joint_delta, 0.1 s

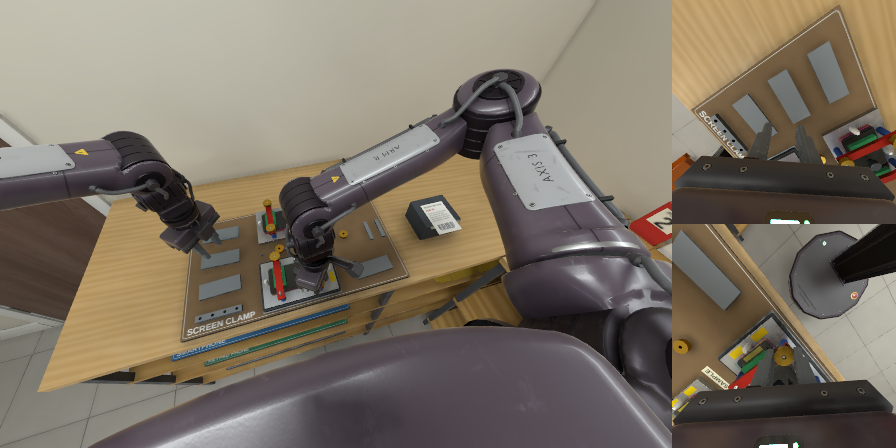R joints 99 20 -110 118 -71 -1 131, 346 -39 82, 0 0 -100, -83 56 0, 26. L joints 117 36 -132 101 -62 17 -156, 496 211 118, 0 0 -100, 80 -60 0, 34. Torso joints 771. Base. Camera 127 -20 623, 57 -16 -81, -27 -96 0

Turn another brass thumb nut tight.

R484506515497486491722474 L500500500499500500500500 B500500500
